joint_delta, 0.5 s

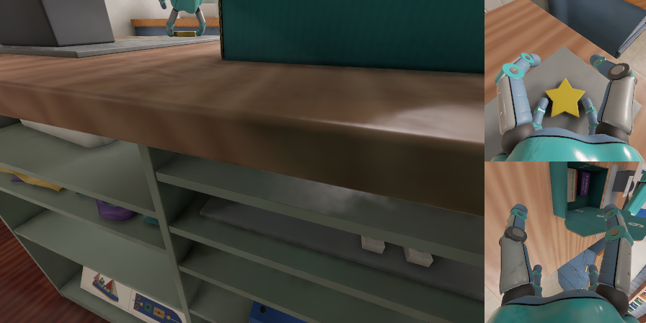R joints 88 51 -20 64 105 -111 1, 551 -235 1064, 1 67 -75, 72 51 47, 126, tips 0 -73 123, 73 0 123, 0 73 123, -73 0 123. L joints 104 36 -120 31 -102 53 32, 790 437 890, 60 59 -55, 77 -23 59, 94, tips 0 54 123, 54 0 123, 0 -53 123, -53 0 123. Torso joints 265. Base. Head 20 31. Camera 164 31 874, 80 29 -52, 34 -94 0

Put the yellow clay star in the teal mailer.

R500500500499500500500500t500500500i500500500m500500500r500500500 L501505496518494499515476t500488500i487500500m500513500r513500500 B500500500
